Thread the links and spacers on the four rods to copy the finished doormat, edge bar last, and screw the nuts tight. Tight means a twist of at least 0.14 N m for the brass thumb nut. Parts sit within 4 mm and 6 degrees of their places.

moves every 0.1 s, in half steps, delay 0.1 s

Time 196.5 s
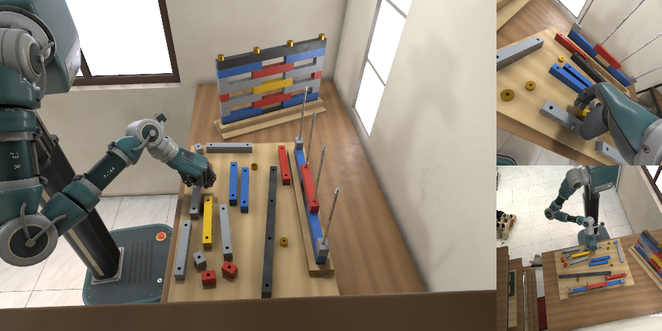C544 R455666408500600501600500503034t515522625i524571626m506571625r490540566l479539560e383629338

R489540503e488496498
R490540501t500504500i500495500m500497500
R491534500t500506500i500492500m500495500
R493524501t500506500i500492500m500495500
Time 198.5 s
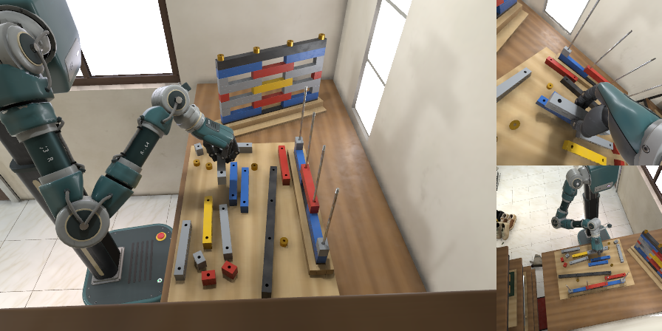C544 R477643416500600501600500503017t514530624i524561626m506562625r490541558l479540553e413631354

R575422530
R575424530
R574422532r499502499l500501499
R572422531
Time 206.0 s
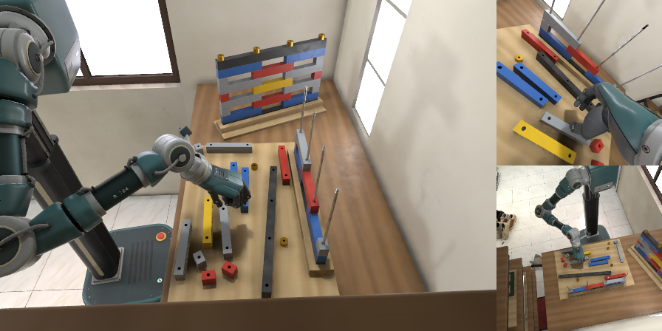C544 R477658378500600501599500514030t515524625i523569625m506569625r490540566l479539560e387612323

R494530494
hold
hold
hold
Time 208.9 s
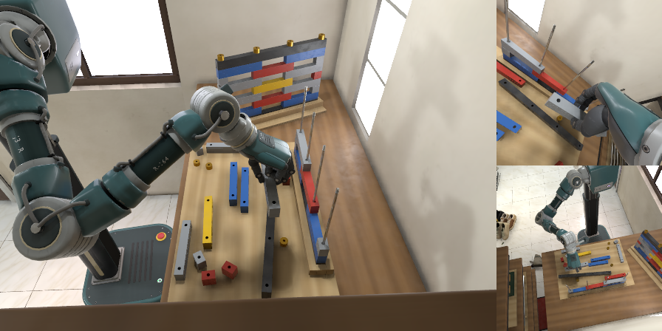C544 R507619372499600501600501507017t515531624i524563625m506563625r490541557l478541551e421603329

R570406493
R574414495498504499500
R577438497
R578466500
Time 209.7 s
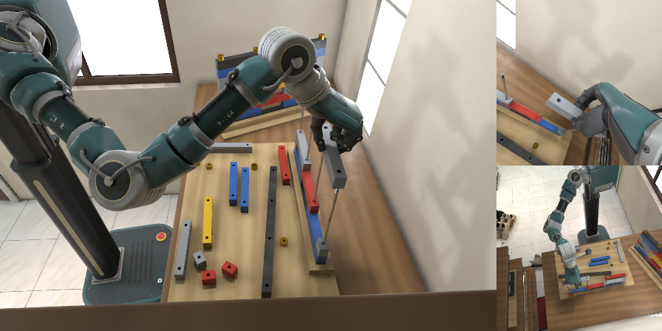C544 R534600370499600501600501504017t515531624i523563625m506563625r490542556l478541551e443593343

hold
hold
R497506501496498498500
R497514501
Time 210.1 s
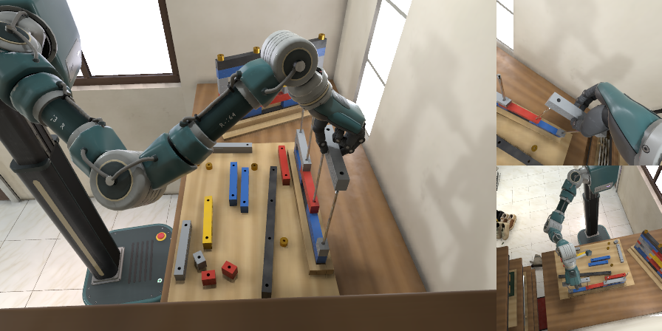C544 R534601370500600501600500504017t515531624i523563625m506563625r490542556l478541551e442594343

R497518501
R497514501498500499500
R496514503
R496514503
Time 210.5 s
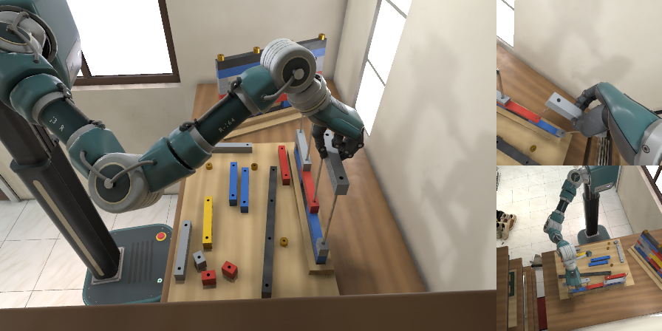C544 R534604370501600499600499504017t515531624i523563625m506563625r490542556l478541551e441595343

R496516503
R497514501
R497508501
hold
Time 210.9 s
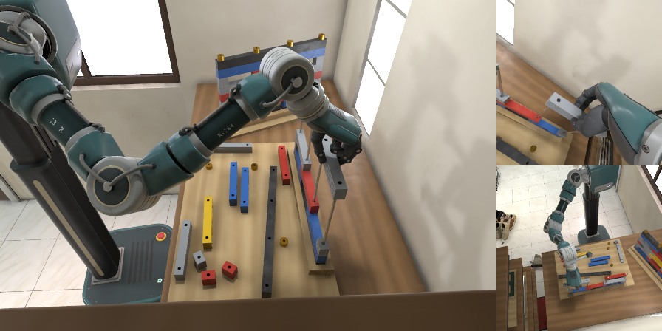C544 R534608370501600499600499504017t515531624i523563625m506563625r490542556l478541551e440597342

R496498503
hold
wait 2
R496516503
R496538503
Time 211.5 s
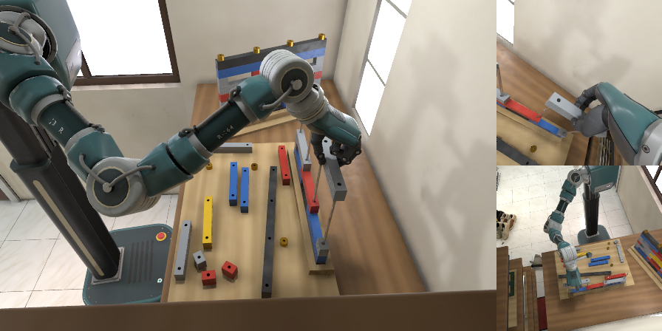C544 R534608370501600499600499504017t515531624i523563625m506563625r490542556l478541551e440597342

R496564503
R497578501
R497588501
R496590503
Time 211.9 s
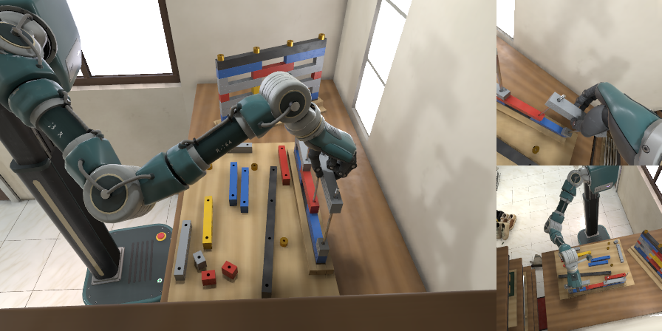C544 R534622370501600499600499504017t515531624i523563625m506563625r490542556l478541551e436604342

R496592503
R497590501
R497580501t501516495r500501499
R496568503
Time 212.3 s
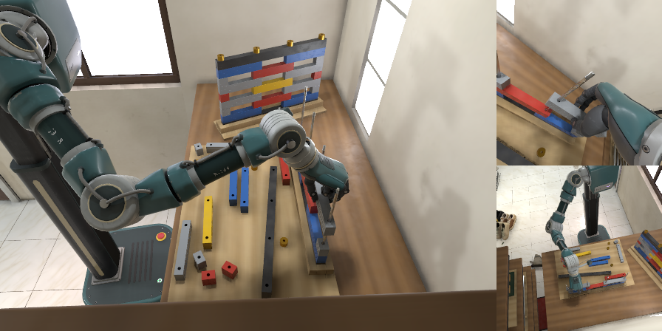C544 R534641370501600499600499504017t515531624i523563625m506563625r490542556l478541551e432610344

R496548503
R497530501t500512496i500494498m500493497
R498514504t500504499i500498499m500498499
R496506503t500499500i500501500m500501500
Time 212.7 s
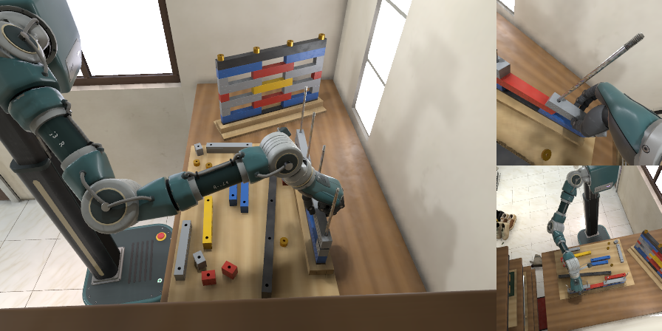C544 R534651370501600499600499504017t515531624i524563625m507563625r490543556l478541551e430613345

Rt500499500i499501500
R497500501t500499500i500502500m500502500
Rt500498500i500502500m500502500
Rt500494500i500506500m500506500r500499502l500499501
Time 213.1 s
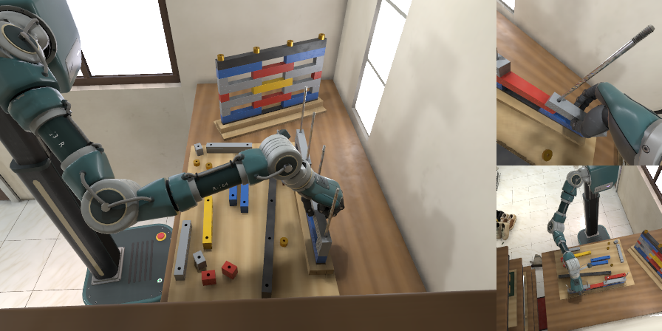C544 R534652370501600499600499504022t515529624i523566625m507566625r490543556l478541551e430613345

Ri500505500l501498503
Rr500499505l501499505
Rl500499503
R498486504r500497504l500500502
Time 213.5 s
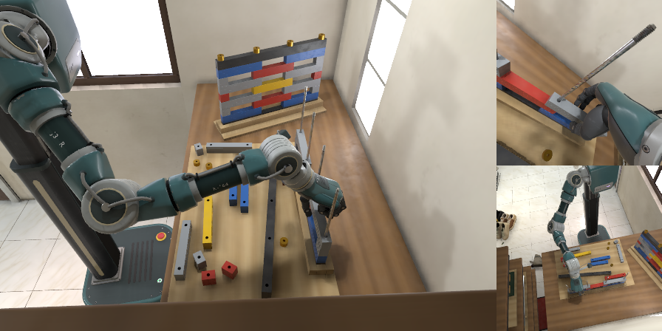C544 R534652370501600499600499504032t514523624i523571625m507571625r490541560l479540555e430613345

R497468505r500499505l500500502e508484493
R483452506502502501500
R457448504r500501503l500500502
R426458498l500500502
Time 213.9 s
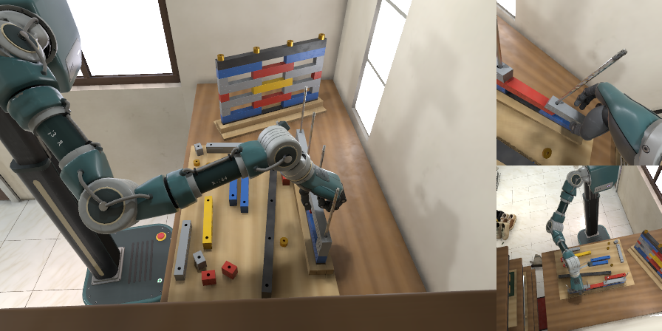C544 R531644371501600500600499503033t514523624i523571625m507571625r490540565l478540557e429610341

R402476492
R403494485503494504500
R425504484506484506500l501500501
R447508480510474508500
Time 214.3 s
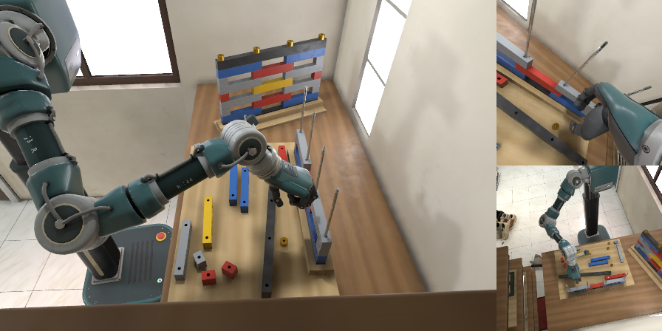C544 R513641368499600502600500508033t514523624i523571625m507571625r490540566l478539559e416608329

R458510477513468509500
R460510473514466508500
R459512471514466508500
R457514470514466508500
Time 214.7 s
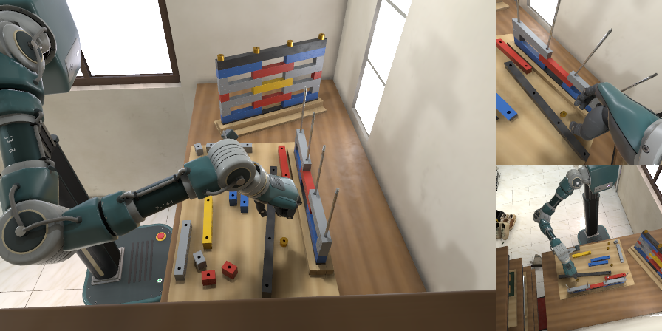C544 R504644363493599510595504531033t514523624i523571625m507571625r490540566l479539559e408603322

R460514469514464508500
R460514469513464509500
R460514469513466509500
R457516470514466508500
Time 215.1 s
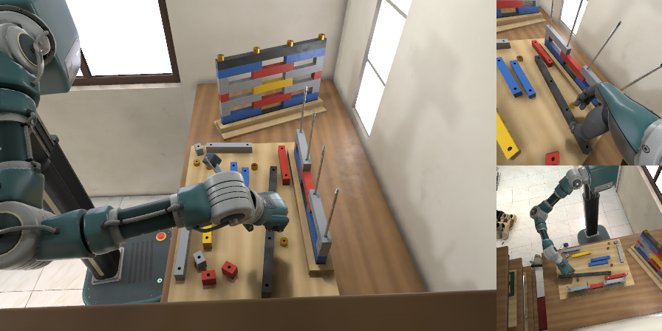C544 R496647357484597516584505554033t514523624i523571625m507571625r490540566l479539559e404600319

R458514472514464508500
R463514475514464508500
R470514479514464508500
R474516481513466509500
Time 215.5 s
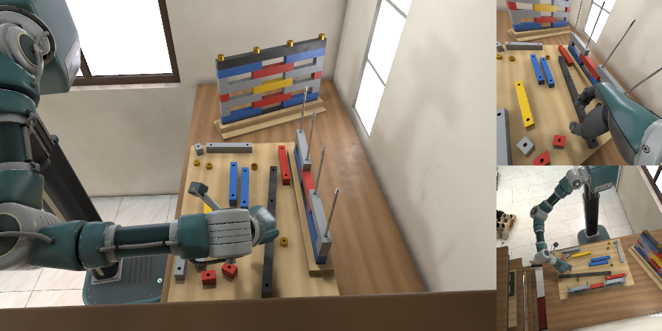C544 R489650351474594521567502574033t514523624i523571625m507571625r490540566l479539559e405602321

R478514486513466509500
R475526484510472508500
R468548480505482503500
R466562479
